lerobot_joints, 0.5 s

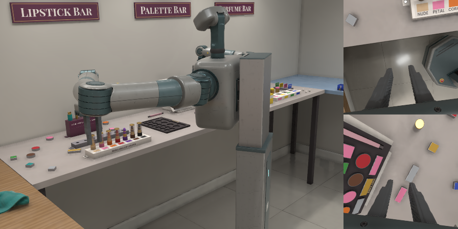R joints 92 98 -83 91 -90 98 -90, 370 -742 142, 1 1 -100, -99 13 0, 36. L joints 101 66 -96 123 -84 92 32, 482 354 137, 0 0 -100, -43 -90 0, 36. Torso joints 683. Base. Camera -384 1532 622, 38 -89 -26, -92 -39 -3
{"right_j1.pos": 92.1, "right_j2.pos": 98.3, "right_j3.pos": -83.2, "right_j4.pos": 90.9, "right_j5.pos": -89.6, "right_j6.pos": 98.5, "right_j7.pos": -90.0, "right_grip.pos": 28, "left_j1.pos": 101.2, "left_j2.pos": 66.4, "left_j3.pos": -95.5, "left_j4.pos": 123.4, "left_j5.pos": -83.7, "left_j6.pos": 91.5, "left_j7.pos": 31.7, "left_grip.pos": 28, "t1.pos": 682.5, "forward.pos": 0.0, "left.pos": 0.0, "turn_left.pos": 0.0}

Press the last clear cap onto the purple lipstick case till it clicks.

{"right_j1.pos": 92.4, "right_j2.pos": 95.9, "right_j3.pos": -85.9, "right_j4.pos": 64.0, "right_j5.pos": -93.0, "right_j6.pos": 95.5, "right_j7.pos": -112.5, "right_grip.pos": 28, "left_j1.pos": 101.0, "left_j2.pos": 66.4, "left_j3.pos": -95.6, "left_j4.pos": 123.4, "left_j5.pos": -83.9, "left_j6.pos": 91.4, "left_j7.pos": 31.7, "left_grip.pos": 28, "t1.pos": 684.5, "forward.pos": 0.1, "left.pos": 0.0, "turn_left.pos": 0.0}
